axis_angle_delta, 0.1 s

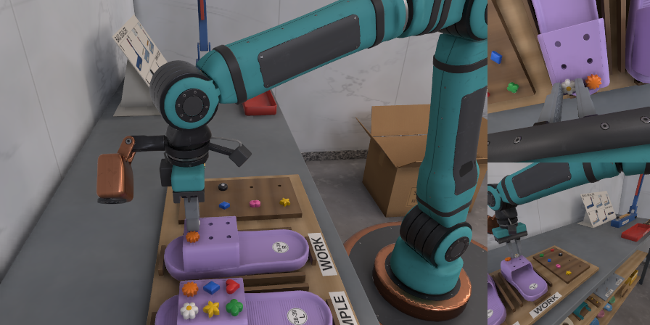R 710 121 101, 1 0 -100, 14 99 0, 20. Camera 742 639 512, -20 -84 -50, -97 23 0

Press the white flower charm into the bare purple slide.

position: 0.0 0.0 0.0; rotation: -0.19 0.98 0.04 0.4; gripper: 0.0
